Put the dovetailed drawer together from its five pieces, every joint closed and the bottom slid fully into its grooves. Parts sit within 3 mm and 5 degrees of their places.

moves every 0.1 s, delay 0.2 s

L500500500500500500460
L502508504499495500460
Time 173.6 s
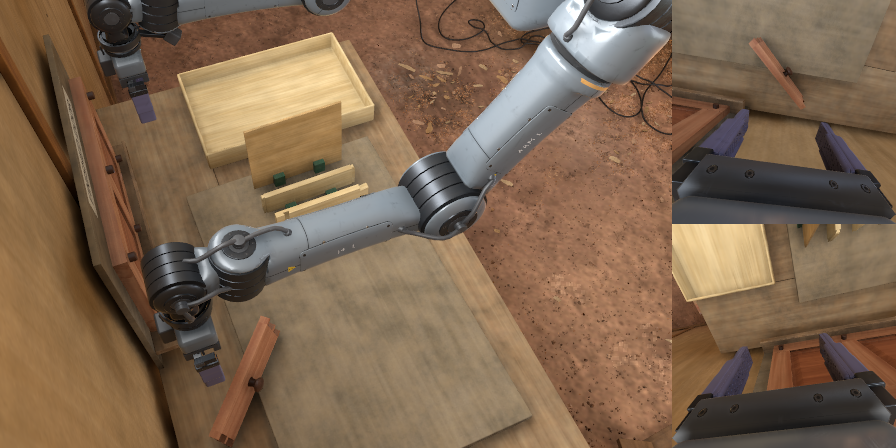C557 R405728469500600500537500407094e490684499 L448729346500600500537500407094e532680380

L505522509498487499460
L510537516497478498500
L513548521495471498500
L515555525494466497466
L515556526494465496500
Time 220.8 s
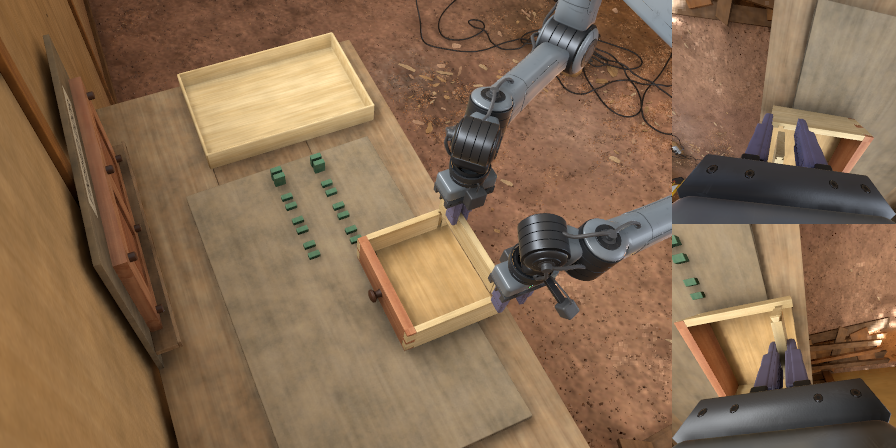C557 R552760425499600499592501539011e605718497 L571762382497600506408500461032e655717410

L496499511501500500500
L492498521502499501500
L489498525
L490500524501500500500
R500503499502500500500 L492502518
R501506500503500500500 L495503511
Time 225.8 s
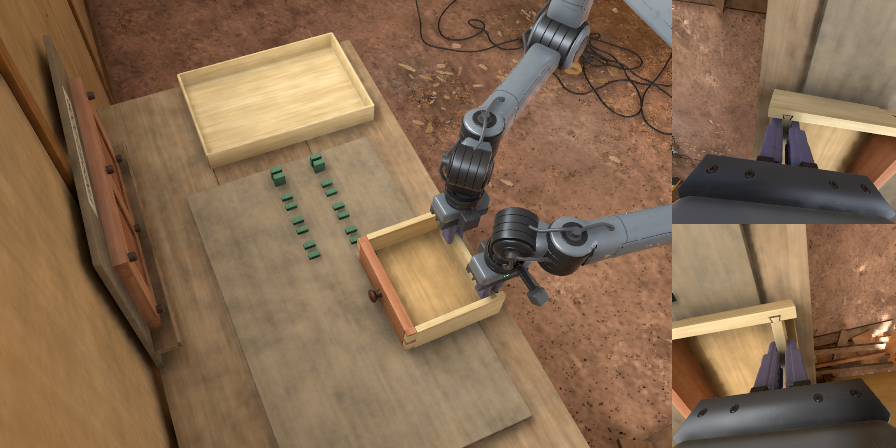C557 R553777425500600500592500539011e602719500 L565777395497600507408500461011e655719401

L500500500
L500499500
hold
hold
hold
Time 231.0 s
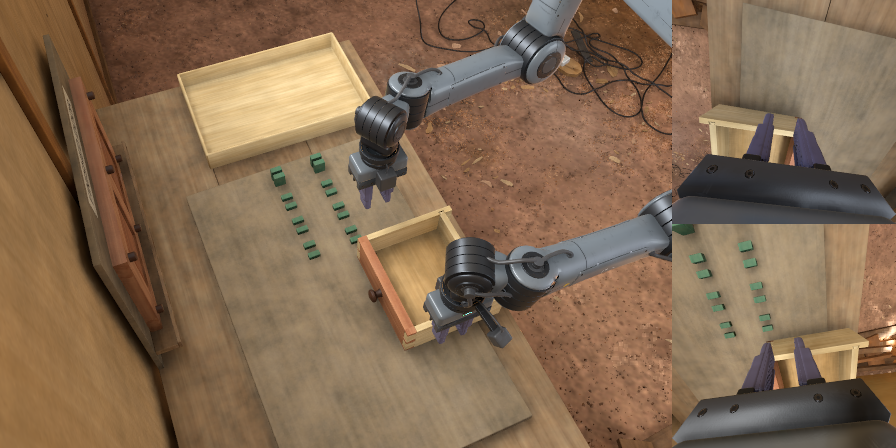C557 R515758436500600499592501539030e588715487 L545758366499600499408499461030e629715393

hold
hold
hold
hold
hold
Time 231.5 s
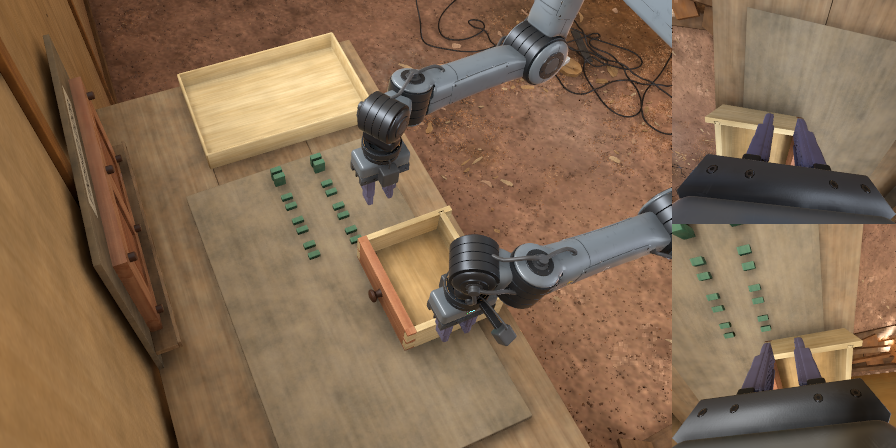C557 R515758436500600500592500539030e588715487 L545758366500600499408499461030e629715393

hold
hold
hold
hold
hold
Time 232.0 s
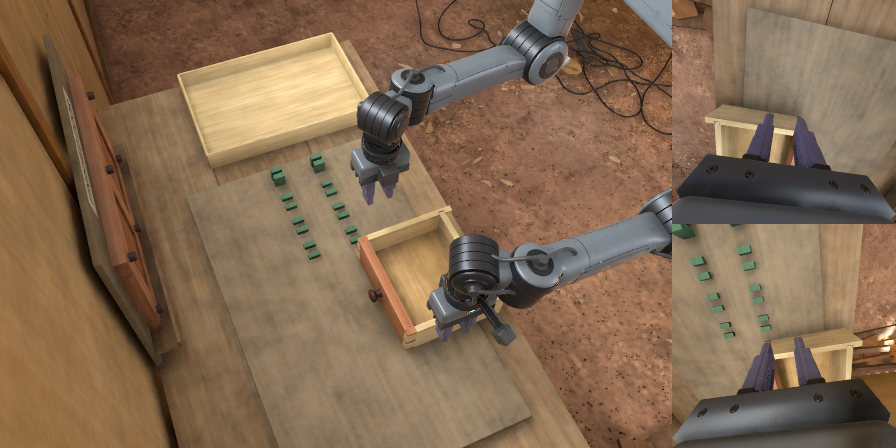C557 R515758436500600500592500539030e588715487 L545758366500600499408499461030e629715393

done
